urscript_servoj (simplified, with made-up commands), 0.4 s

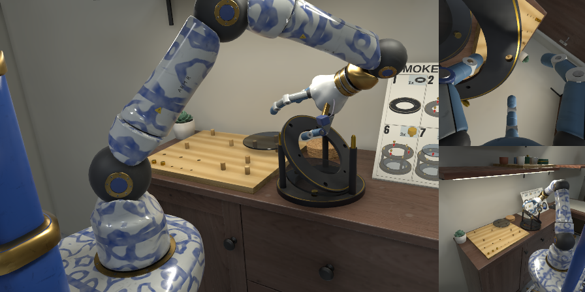R joints 45 33 0 83 45 102 -134, 463 -162 183, 15 83 -54, 5 53 84, 98, tips 0 -57 146, 50 29 147, -50 28 147. Torso joints 406. Base. Camera -363 -544 431, 76 56 -33, 57 -82 -9
servoj([0.7894, 0.5786, -0.0055, 1.4511, 0.7838, 1.7733, -2.3429])
rq_move(79)
set_thumb([0.000, -0.057, 0.146])
set_index([0.050, 0.029, 0.147])
set_middle([-0.050, 0.028, 0.147])
set_torso([0.406])
set_base([0.000, 0.000, 0.0000])

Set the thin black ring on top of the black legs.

servoj([0.7841, 0.5774, -0.0039, 1.4637, 0.7836, 1.7596, -2.3462])
rq_move(99)
set_thumb([0.000, -0.052, 0.146])
set_index([0.043, 0.025, 0.147])
set_middle([-0.043, 0.025, 0.147])
set_base([0.000, 0.000, -0.0003])
